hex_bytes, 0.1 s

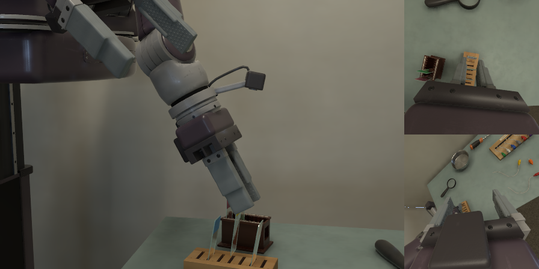R -50 -14 514, 68 69 -26, -55 24 -80, 94. L 55 181 637, 47 87 -16, -34 1 -94, 25. Camera 292, 0 15 99, 100 0 0

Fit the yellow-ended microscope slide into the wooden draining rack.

8008008008008008000007F780382381F7B5813C6E
